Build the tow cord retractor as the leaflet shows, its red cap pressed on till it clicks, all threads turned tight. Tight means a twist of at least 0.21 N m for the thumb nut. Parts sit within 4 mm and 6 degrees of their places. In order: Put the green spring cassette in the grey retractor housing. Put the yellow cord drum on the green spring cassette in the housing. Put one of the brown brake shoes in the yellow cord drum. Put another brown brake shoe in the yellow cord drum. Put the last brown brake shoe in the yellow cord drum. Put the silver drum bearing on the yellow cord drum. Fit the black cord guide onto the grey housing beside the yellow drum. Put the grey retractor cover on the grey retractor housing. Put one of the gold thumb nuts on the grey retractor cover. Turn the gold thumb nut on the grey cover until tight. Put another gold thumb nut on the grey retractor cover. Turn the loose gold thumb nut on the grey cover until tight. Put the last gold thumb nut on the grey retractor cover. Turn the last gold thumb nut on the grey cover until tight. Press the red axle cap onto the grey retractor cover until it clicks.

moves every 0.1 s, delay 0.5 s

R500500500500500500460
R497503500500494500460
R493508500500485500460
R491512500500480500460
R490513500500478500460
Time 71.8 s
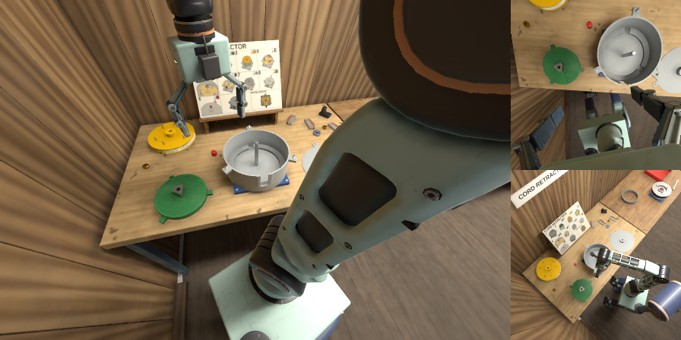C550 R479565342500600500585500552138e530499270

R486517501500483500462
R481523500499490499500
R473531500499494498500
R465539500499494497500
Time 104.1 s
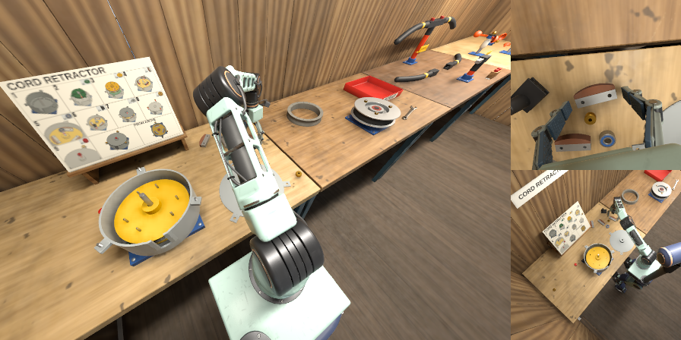C550 R499646426500600500566500425110e485547345

hold
hold
hold
hold
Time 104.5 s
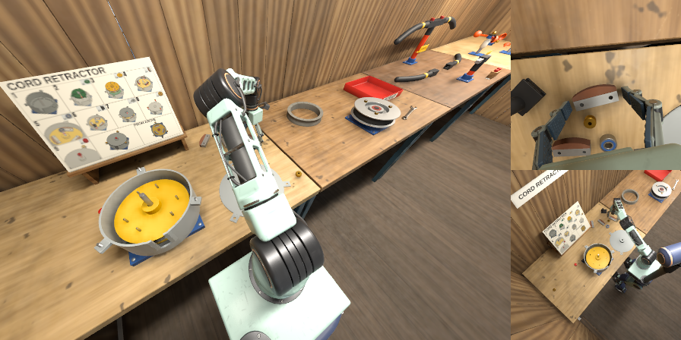C550 R499648426500600500566500425110e485548345

hold
hold
hold
R500484499
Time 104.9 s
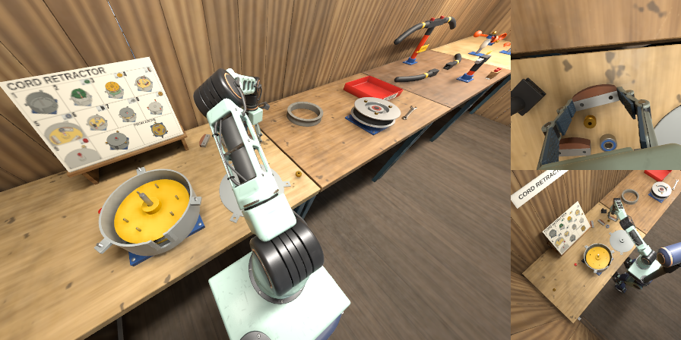C550 R499648426500600500566500425089e485548345

R497468497500499500500
R487460487500494500500
R475463475500489500500
R465473465500485500500
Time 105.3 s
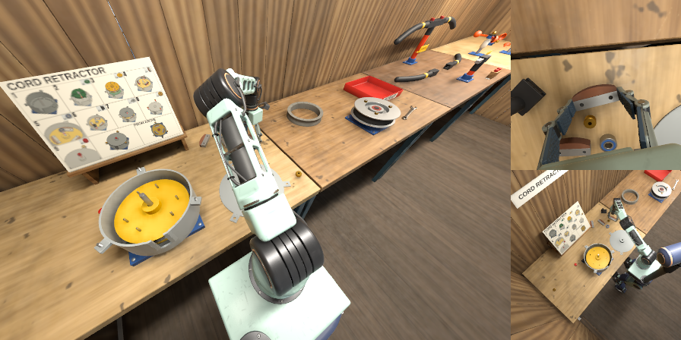C550 R499648426500600500566500425089e485548345

R460482459500482500500e480471462
R458488457499482499500e482475462
R457488457499482500500e488476463
R457487457499481500500
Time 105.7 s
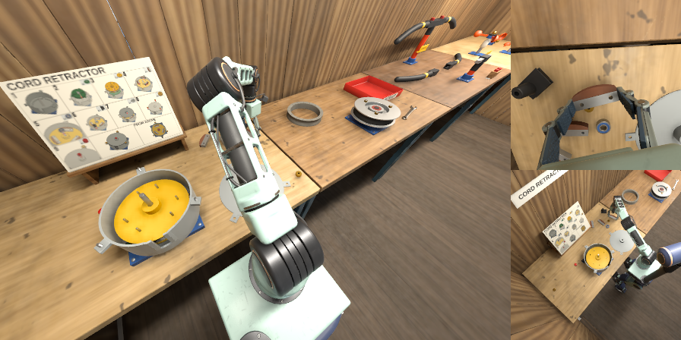C550 R496636423500600500571500429089e484542341

R457487457499481500500
R457487458499482500500
R457487457499482500500
R458487457499482500500
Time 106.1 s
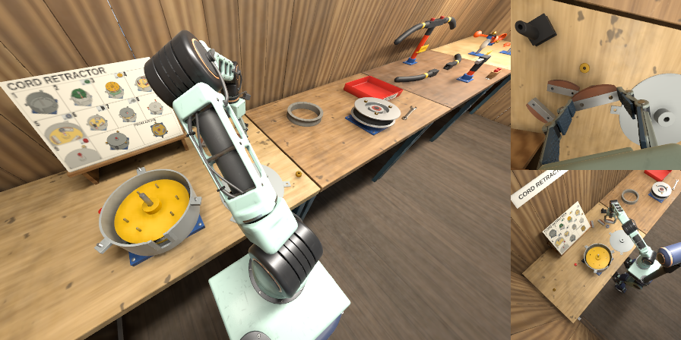C550 R478628405500600501587500450089e477528324

R458487457499481500500
R457487457500481500500
R457487458500482500500e500492475
R457487458499482500500e499494477
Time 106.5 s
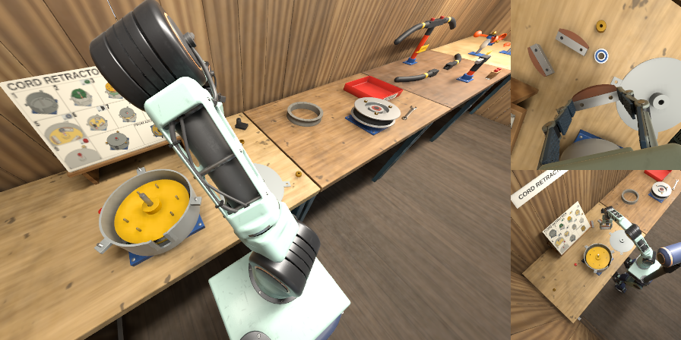C550 R460622386500600500597500476089e475519308

R457488458499481501500e500496481
R457487457499481501500
R457487457500481500500
R459492458500482500500
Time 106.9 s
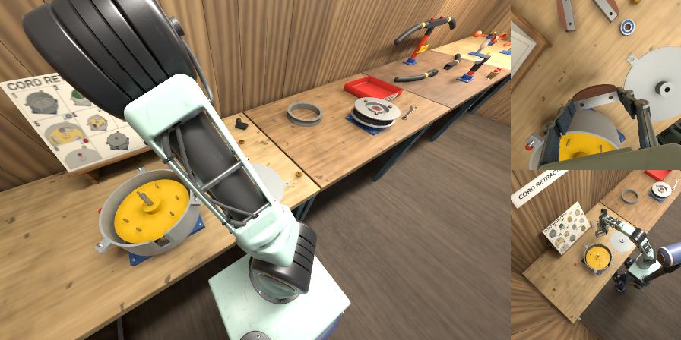C550 R441617367500600501600500505089e476513295

R461499460499483501500
R473513473499488500500
R486524487500494500500
R495521497
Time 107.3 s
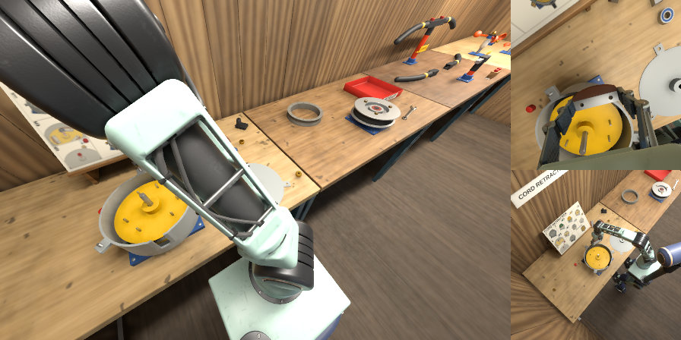C550 R423611348500600500595500532089e476511286

R500511499
R501504500
R500503500
R500503500
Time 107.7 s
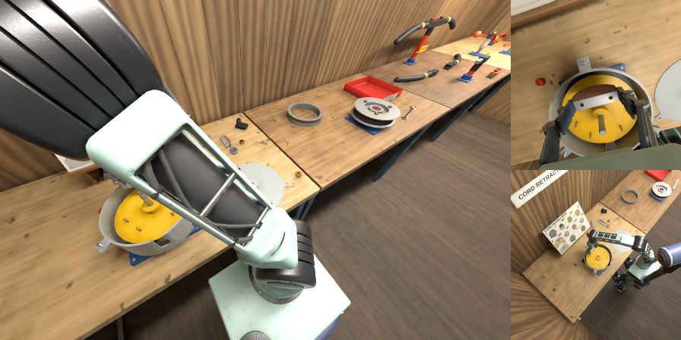C550 R409614334501600500586499552089e473512282

R500502500
R500501500
R500501500
hold
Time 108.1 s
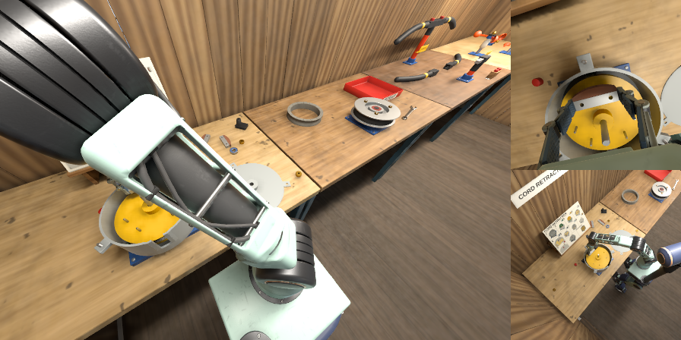C550 R408619333500600500585500552089e471513282

hold
hold
R500504500
R501509500499501500500
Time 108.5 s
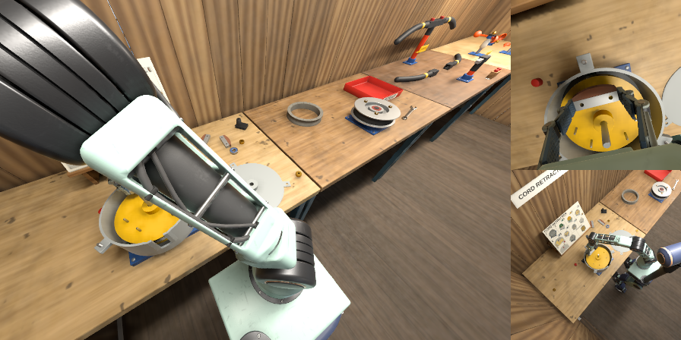C550 R408620333500600500585500552089e470514282

R501509500
R500506501
R500503500
R500501500
hold
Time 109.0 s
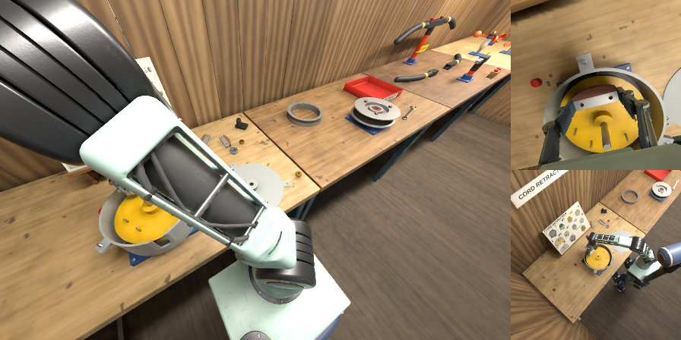C550 R408621333500600500585500552089e470514282

hold
R500503500
R500508500
R500510500
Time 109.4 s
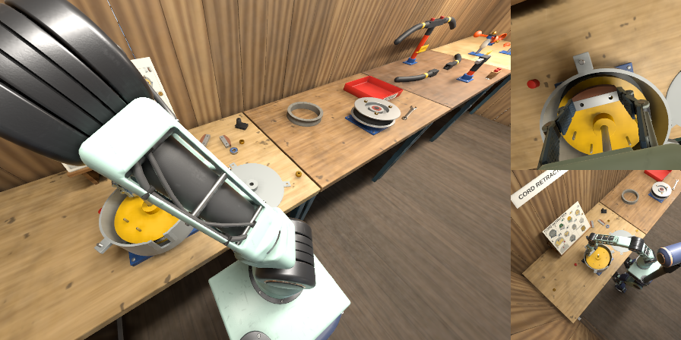C550 R408624333500600499586500551089e469515283

R500509500
hold
hold
R501502500500500500513
hold
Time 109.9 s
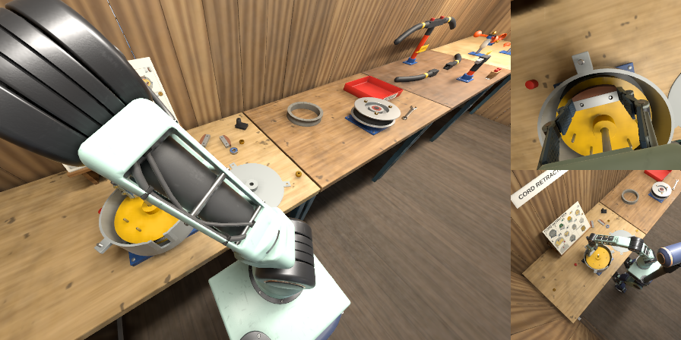C550 R408626333500600499586500551089e468515283

R500501500
hold
hold
hold
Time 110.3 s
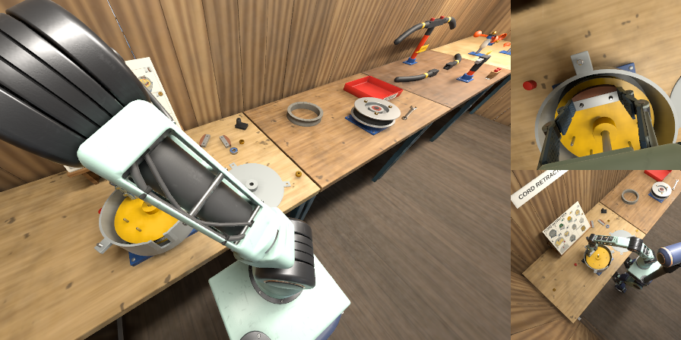C550 R408627334500600499586500551090e467516283

R500485500e504496495
R501469502500500500507
R506460508500498501500
R512461518501495501500
R521478532502490502500
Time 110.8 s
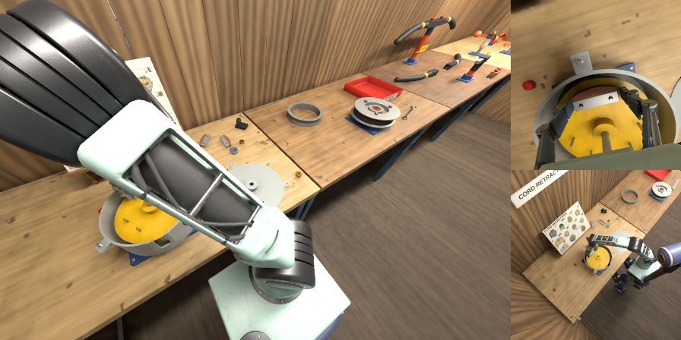C550 R408628334500600499586500551103e467516283

R528497543502487503500
R532510549502486504500
R532515549503486504500
R531516547503486504500
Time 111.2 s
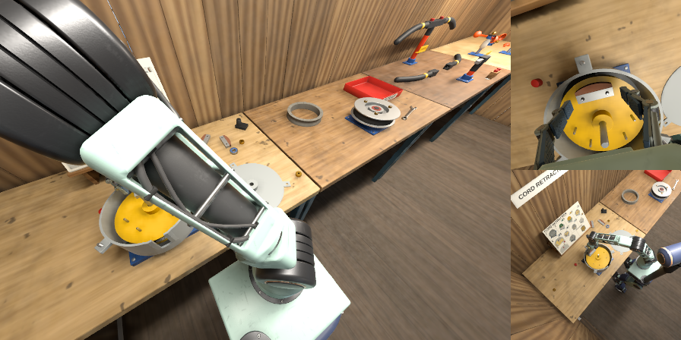C550 R409617335499600500585501552109e471513282

R530517547503486503500
R529516549503486503500e501509527
R527516550503485504500
R524517551503485504500
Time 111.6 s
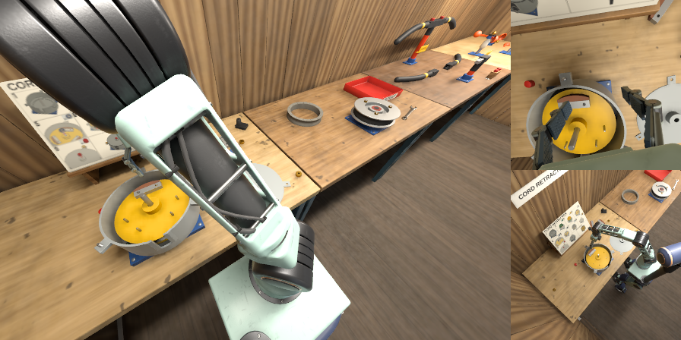C550 R420613352495600502575503567110e478510289

R521517555504486504500
R514517556504486504500
R508516556504486504500
R500515556503486504500
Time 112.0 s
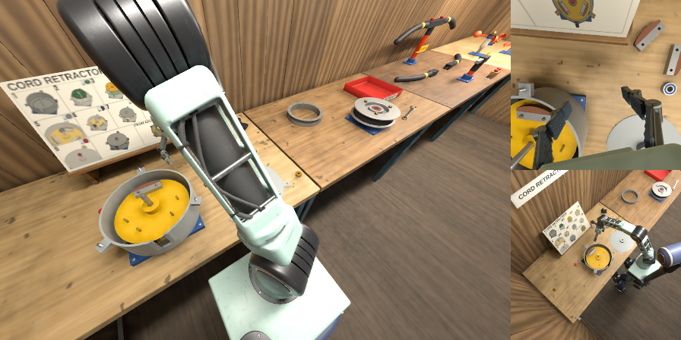C550 R433620373489599504559504581110e480513301

R493515555503487504500
R490519549503489503500
R491521538503492503500
R494516522502495502500
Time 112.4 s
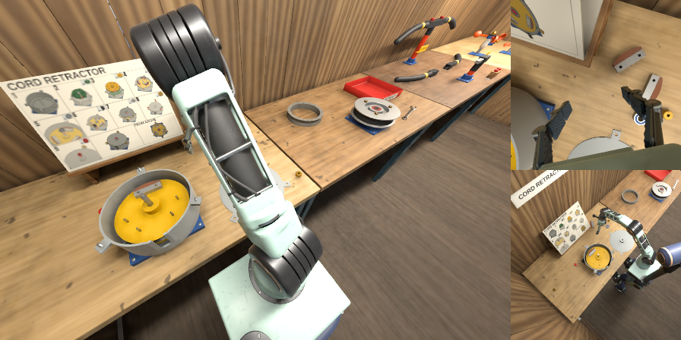C550 R442627397482598504539503592110e481521318

R497509507
R497503500
hold
R499501500
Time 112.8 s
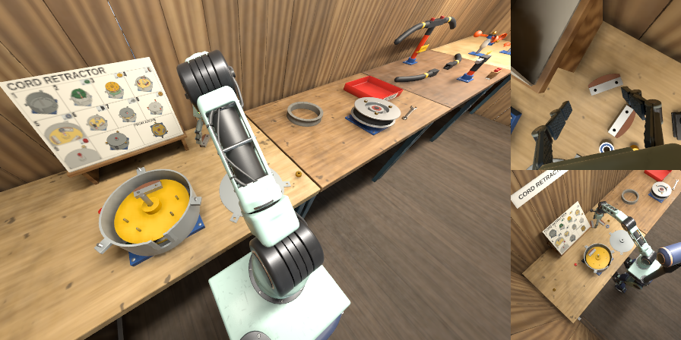C550 R441635420476597503521502598110e482539337

hold
hold
R498510500500499500500
R497519500501498500500
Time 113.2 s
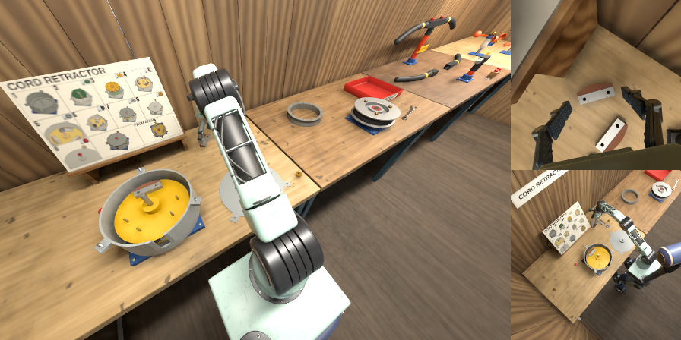C550 R439640425474597503516501599110e483546343

R498520500500498500500
R499513500500499501500
R500508500
R500503500
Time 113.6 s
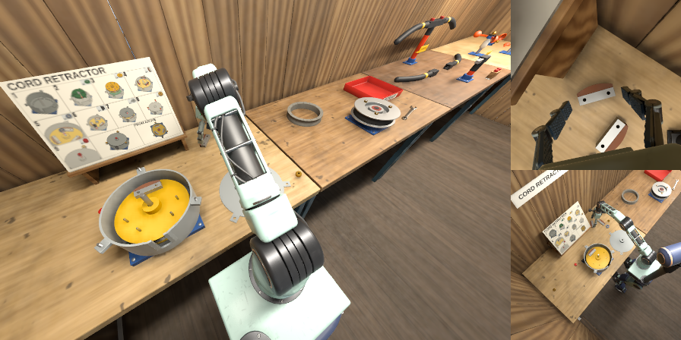C550 R439640425474597504516500599110e483546343

hold
R500499500500500500467
hold
hold
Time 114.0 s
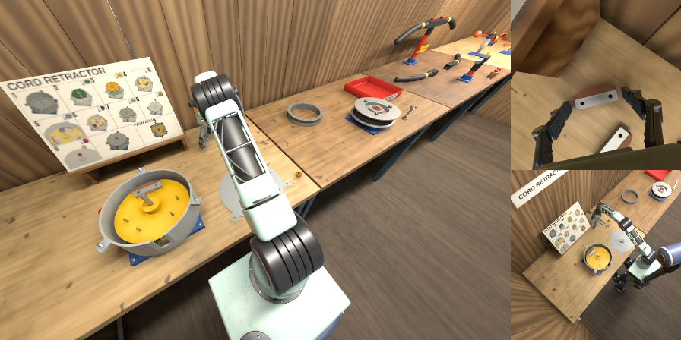C550 R438648425474596503514500599110e482550344

hold
hold
hold
hold
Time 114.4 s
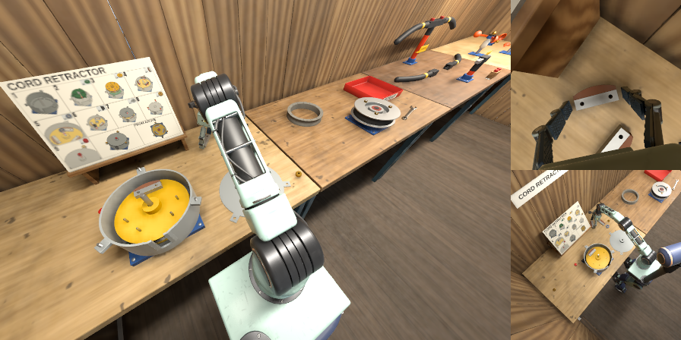C550 R438648425473596503514500599106e482550344

hold
R500484500e497494495
R501468496500499500500
R503459482500495500500
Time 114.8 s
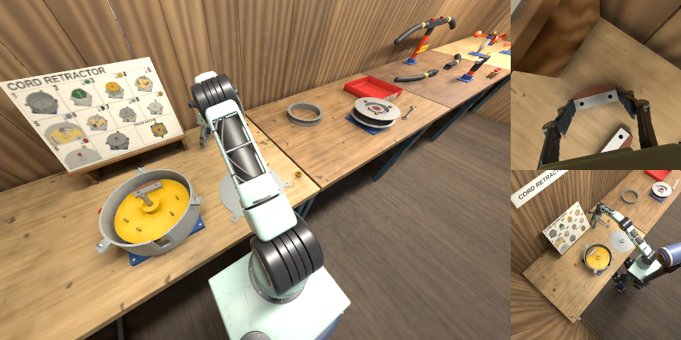C550 R438648425474596504514500599089e482550344

R506462466500492500500
R509469453500488499500
R510478444500486499500
R507483440499485500500
R503483439499484499500
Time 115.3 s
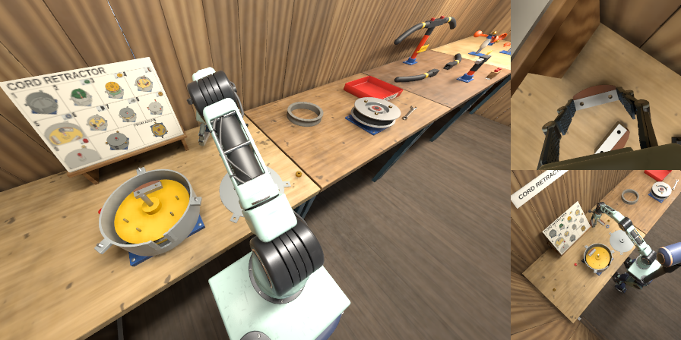C550 R438641425473596503513500599089e482546342

R497482440499484499500
R492482440499483499500
R488482441498483499500
R484482443498483499500
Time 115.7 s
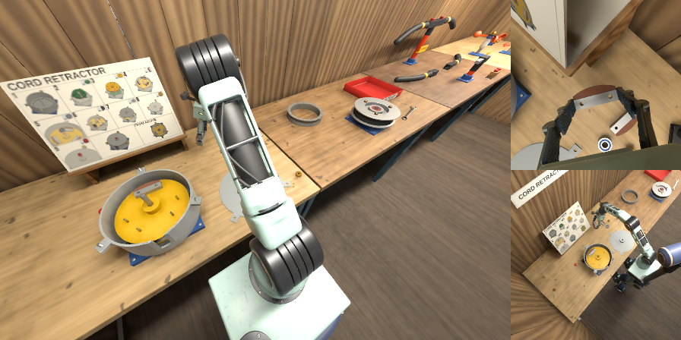C550 R442628406473596501498499600089e486527329

R480482443499483500500
R478482444499484500500
R477483446499485500500
R475482446499484500500
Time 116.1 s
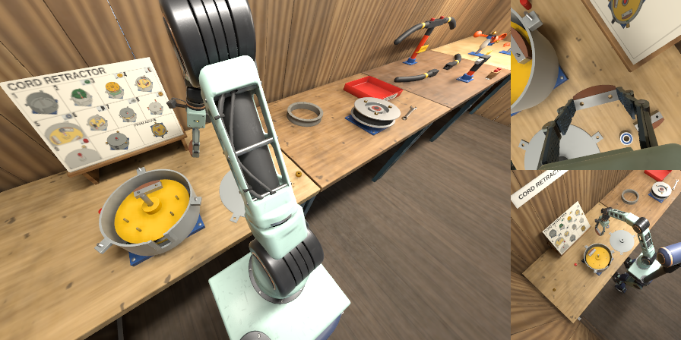C550 R441620380474596495474498597089e492513313

R475482445500484500500
R475482446500484500500
R475482447499484500500
R475483447499484500500
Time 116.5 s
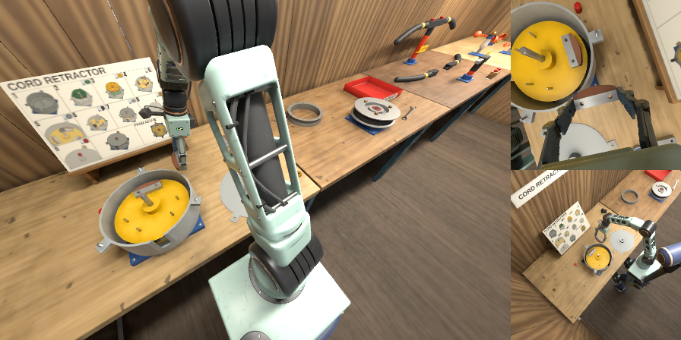C550 R433613356477597488452500587089e496506300

R475488446499485500500
R476496447500485500500
R481515459500488500500e486503495
R487533473499492501500
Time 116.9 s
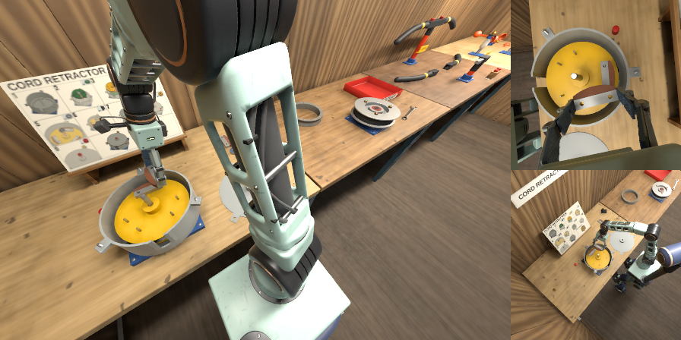C550 R423605332481597483432499573089e498503291

R493540487499496501500
R498535497
R500523500
R501511501
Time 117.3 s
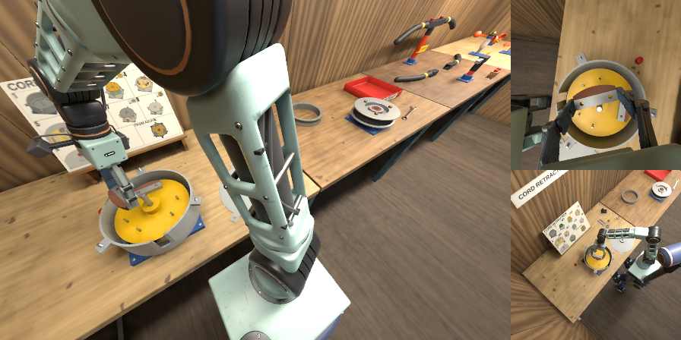C550 R412600309486597479417500556089e497502286

R501504500
R500503500
R500503500
R500503500
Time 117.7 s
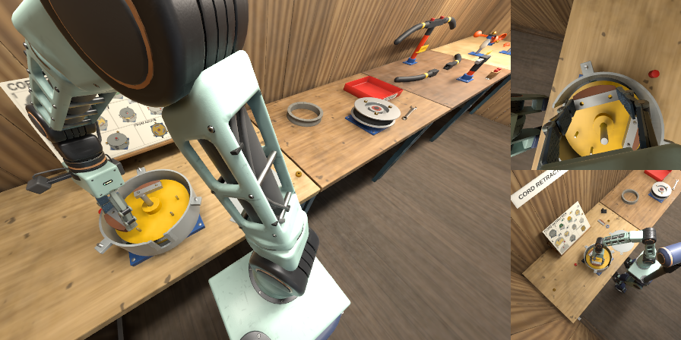C550 R409615301488597478413500549089e489505288

hold
hold
R500500500
hold
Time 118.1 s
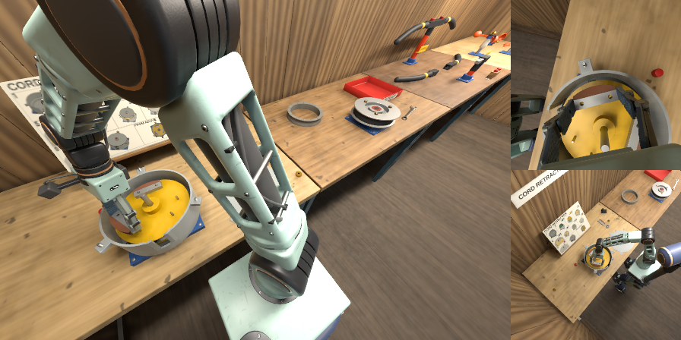C550 R409619301487597478413500549089e488506289

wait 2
R502503501499500500500
R503506501
R502507501
R501506500
hold
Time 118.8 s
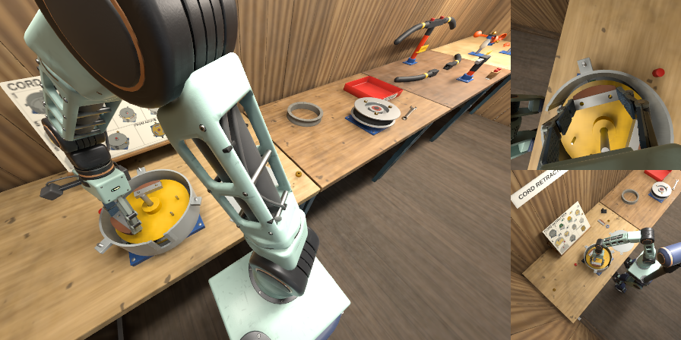C550 R409620301487597478413500549089e488506289

hold
hold
R500504500
R500508500
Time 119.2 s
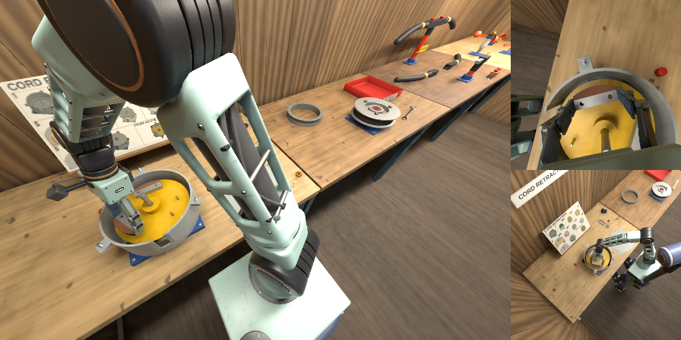C550 R410622301487596477413500549089e487506290

R500510500
R500508500
R500504500
R500501500
hold
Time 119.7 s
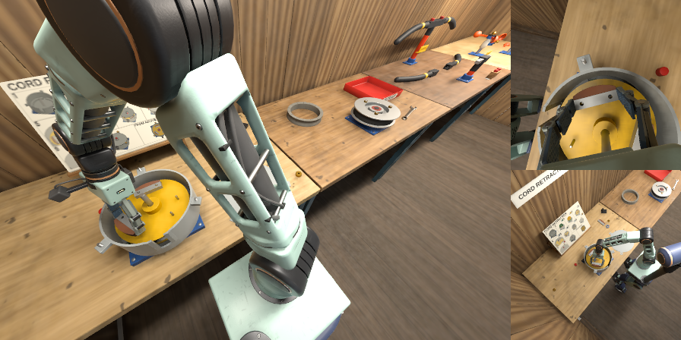C550 R410623301487596477413500549089e487506290

hold
R500501500500500500513
hold
hold
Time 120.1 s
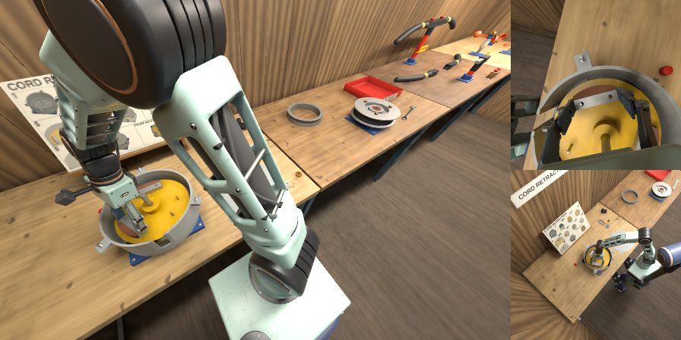C550 R410627301487596477413500549089e485507291

hold
hold
hold
R500485501
R501470503500500500507
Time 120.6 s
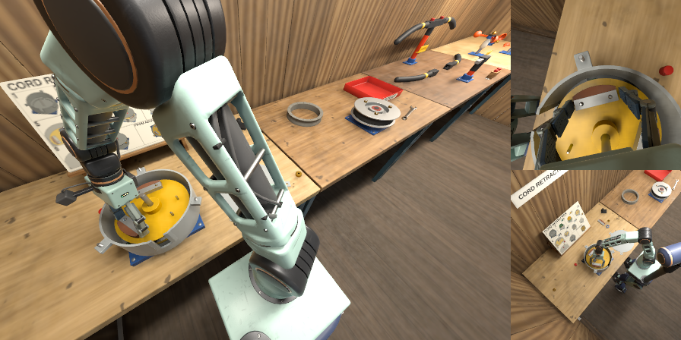C550 R410627301487596477413500549103e485507291

R507463514501502499500
R514468528501504498500
R519483541502505497500
R522498549503506496500
R524506554504507496500
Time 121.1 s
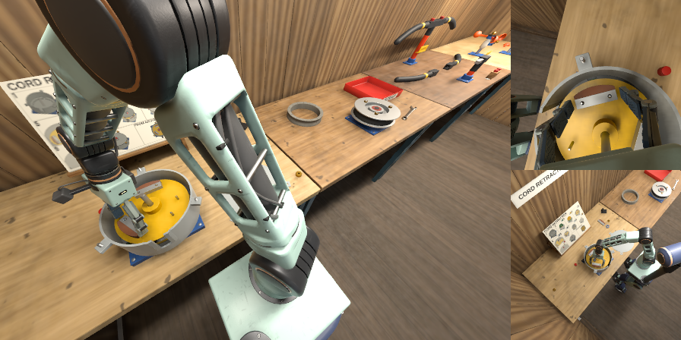C550 R410623301487596477413500549103e486507290

R525507555504507496500
R525506554504507496500
R526507555504507496500
R525506554504507496500e493507514
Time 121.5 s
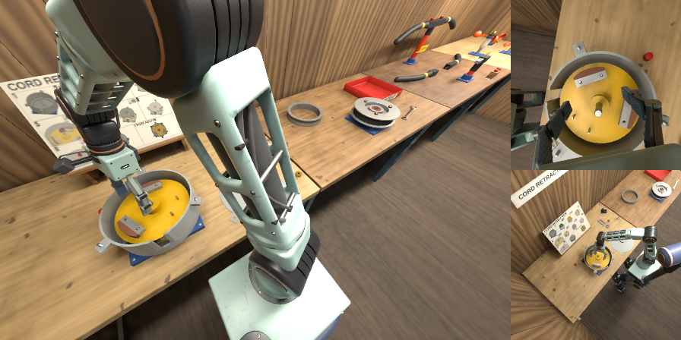C550 R416612315489597480416501554110e492504289

R525506554505508496500
R524506553505507496500
R525506554504507496500
R524506553504507496500
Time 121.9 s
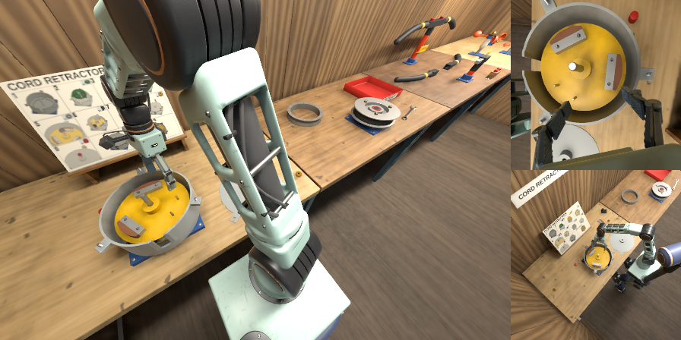C550 R426615339493599486422503563110e492506296

R525506554505508496500
R525506554505507496500
R525506555505507496500
R524506553504507496500
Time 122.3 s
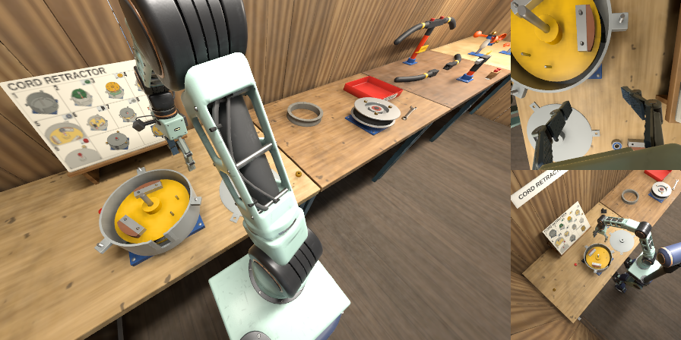C550 R437617362497600492430503571110e489510303

R525506553504507496500
R525507553505507496500
R524510552505507496500
R521518546504506497500
